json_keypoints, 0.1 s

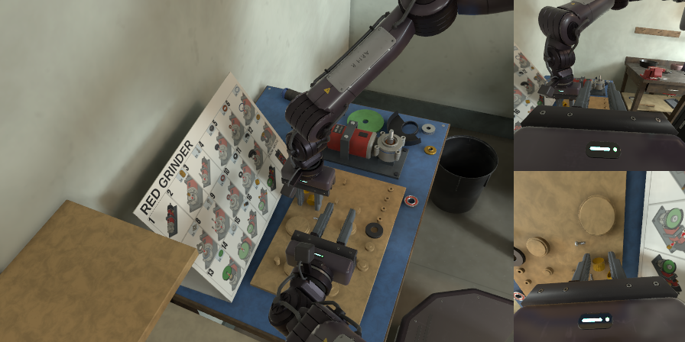R 527 16 26, 0 0 -100, 100 0 0, 32. L 411 149 212, 0 -100 0, -100 0 0, 30. Base. Camera 268 613 898, 36 -55 -75, -90 -43 -12
{"right": {"points": [526.9, 16.7, 146.2, 500.7, 16.3, 26.2, 553.1, 16.4, 26.2]}, "left": {"points": [411.2, 269.3, 212.1, 386.0, 149.3, 212.4, 435.9, 149.2, 212.4]}, "base": [0.0, 0.0, 0.000]}

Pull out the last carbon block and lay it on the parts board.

{"right": {"points": [527.9, 14.6, 167.2, 501.8, 14.4, 47.2, 554.2, 14.5, 47.3]}, "left": {"points": [411.2, 269.3, 212.3, 386.0, 149.4, 212.4, 435.8, 149.3, 212.4]}, "base": [0.0, -0.1, 0.000]}
